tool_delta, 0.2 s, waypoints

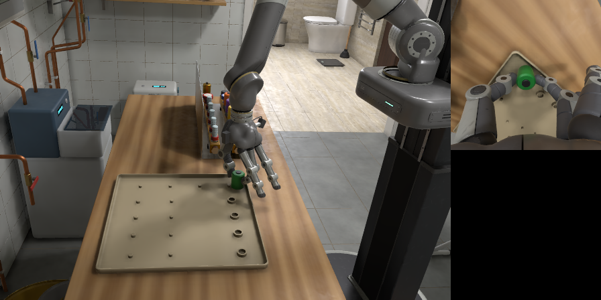R 75 632 1034, 3 100 -2, 69 -3 -73, 31, tips 0 -28 175, 30 118 163, 0 26 177, -30 116 164. Base. Camera 677, 3 47 88, 100 -6 0

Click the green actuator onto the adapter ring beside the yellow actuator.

R500500496500500500485t500524490i500492506m500463484r500492505 B500500500
